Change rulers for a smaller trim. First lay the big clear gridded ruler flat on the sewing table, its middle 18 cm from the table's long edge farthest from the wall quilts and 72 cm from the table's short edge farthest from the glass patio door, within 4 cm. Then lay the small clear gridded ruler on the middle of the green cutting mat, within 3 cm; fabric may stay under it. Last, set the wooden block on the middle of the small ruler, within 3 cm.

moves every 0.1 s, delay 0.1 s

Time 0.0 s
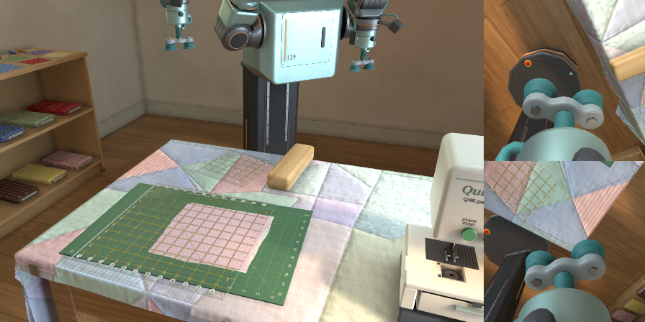C525 R465543513501600500408500460040e521466559 L586562530500600501409500460040e620475591

hold
R501504495
R501511487500499500500
R501520475500497500500
R502528465500495500500
R502534458500492500500
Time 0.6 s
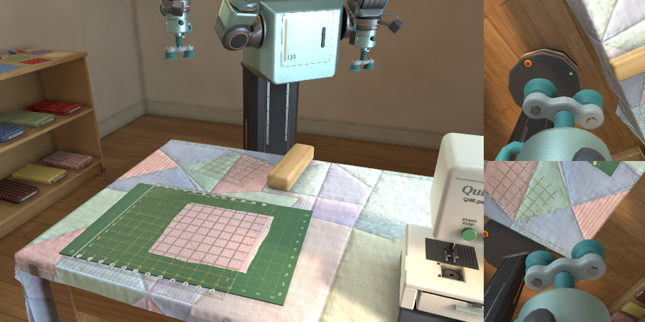C525 R466550503501600500410501456040e518470551 L586562530500600500409500460040e621475591

R502535456500490500500
R503535456499488500500
R503535456499488500500
R503536456499488500500
R503536455499488500500
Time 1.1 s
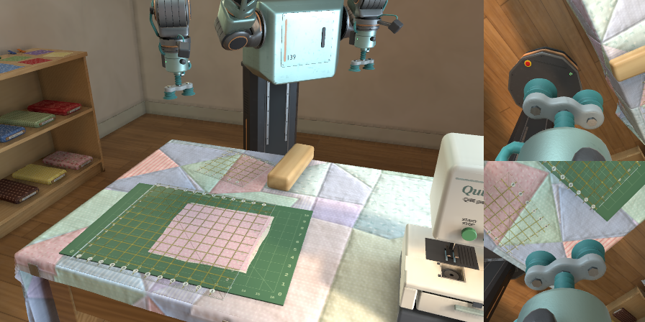C525 R467567483500600501419501441040e512479536 L586562530500600500409500460040e621475591

R503536456499489500500
R503536456499489500500
R503536456499488500500
R503535456499488500500
R502537456498488500500
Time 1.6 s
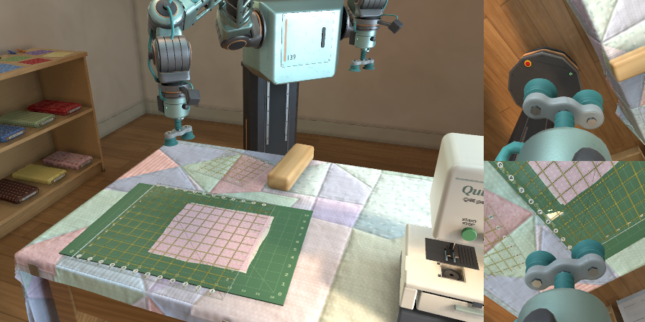C525 R468587457500600501435501424040e500501518 L586562530500600500409500460040e621475591

R502539458498488499500
R502542463499489499500
R502544469499492500500
R501540479499494500500
R500531490
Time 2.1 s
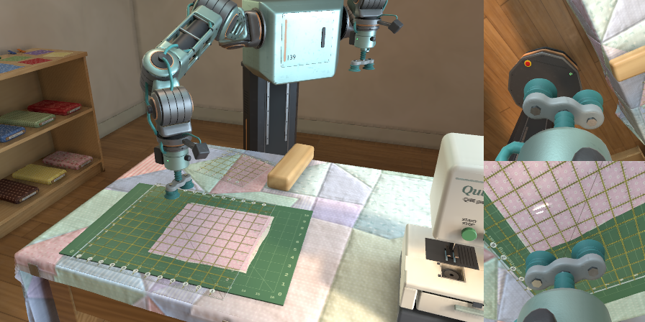C525 R469606441500600501448501415040e489523510 L586562530500600501409500460040e621475591

R500520497
R501508500
hold
hold
R500501500499500500460
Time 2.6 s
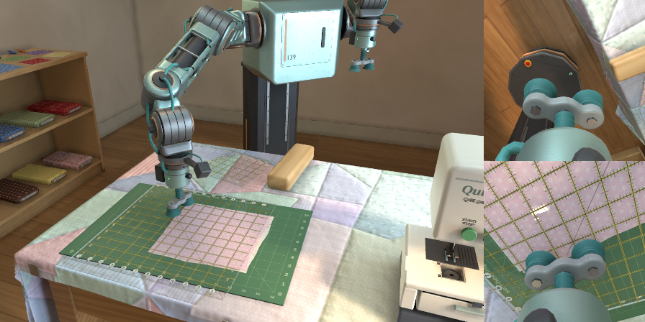C525 R469613439500600500449500414040e486532508 L586562530500600501409500460040e620475591

R500508500
R500514500
R500517500
R500517500
R501514499
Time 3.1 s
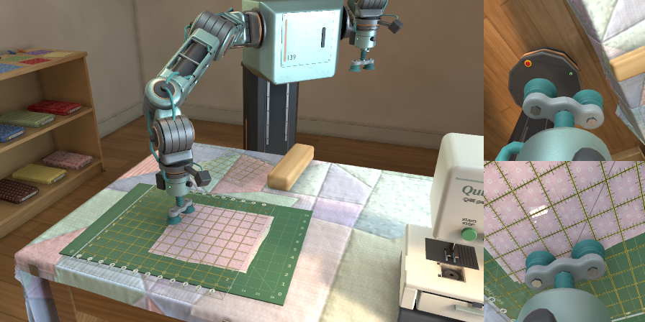C525 R469619439500600500449500414000e486535508 L586562530500600501409500460040e620475591

R500511500
R500507500
R500506500
R500500500
R500490500
